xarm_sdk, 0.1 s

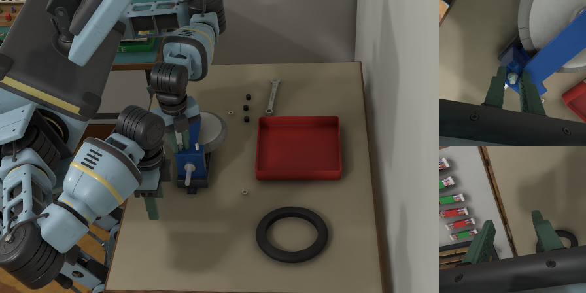R 357 -340 236, -1 0 -100, 0 100 0, 52. L 354 -33 124, 0 0 -100, 86 51 0, 20. Base. Camera 679 -1379 1322, -12 74 -66, 99 9 -9
right.set_servo_cartesian([357.0, -339.9, 235.5, -180.0, -0.3, -180.0])
right.set_gripper_position(404)
left.set_servo_cartesian([354.3, -33.4, 123.9, -179.9, 0.0, 120.6])
left.set_gripper_position(151)
base.move(0.0, 0.0, 0.0)

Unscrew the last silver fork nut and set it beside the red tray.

right.set_servo_cartesian([357.0, -340.0, 235.8, -180.0, -0.3, -180.0])
left.set_servo_cartesian([354.3, -33.4, 123.8, -179.9, 0.0, 120.6])
left.set_gripper_position(0)
base.move(0.2, 0.1, 0.0)
